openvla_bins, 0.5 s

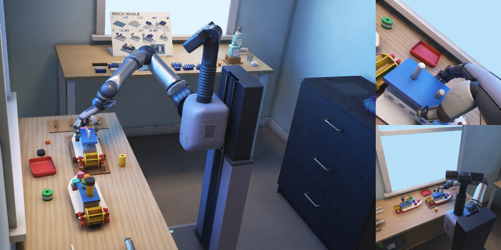R -417 34 1901, -2 97 23, -94 6 -34, 53, tips 13 6 105, 20 72 106, 6 72 105, -8 36 47. Base. Camera 1063, 11 -88 -46

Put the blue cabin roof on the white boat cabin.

127 140 134 128 128 128 127 126 103 133 129 141 129 128 141 130 128 128 128 128 128 128
